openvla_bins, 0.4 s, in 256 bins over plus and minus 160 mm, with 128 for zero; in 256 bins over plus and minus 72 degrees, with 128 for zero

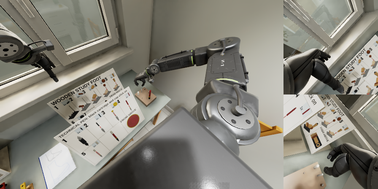R -13 -73 703, 0 57 82, -97 -21 15, 24, tips 12 21 104, 20 58 105, 6 58 105, -9 34 56, -18 33 50. L -362 -91 388, 0 57 82, 59 66 -46, 81, tips 13 10 103, 18 -89 104, 3 -90 105, -11 -90 102, -24 -88 86. Base. Head -36 55. Camera 711, 0 -57 -82

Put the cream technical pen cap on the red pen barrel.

118 129 136 128 114 109 75 128 128 128 128 128 128 128 128 128 128 128 128 128 128 128 128 128 128 128 128 128 255 128 128 128 128 128 128 128 128 128 128 128 128 128 128 128 128 128 128 128 128
